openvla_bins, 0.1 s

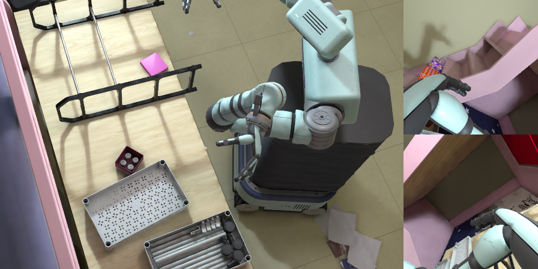R 3 -396 1813, 14 95 -28, -99 13 -6, 81, tips 13 -10 103, 18 89 104, 3 90 105. L 69 66 1463, -87 46 -18, -48 -87 11, 81, tips 13 10 103, 18 -89 104, 3 -89 105. Camera 1890, 11 -40 -91

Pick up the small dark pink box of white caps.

128 128 128 128 128 128 255 128 128 128 128 128 128 128 128 128 127 127 127 129 125 129 255 128 128 128 128 128 128 128 128 128
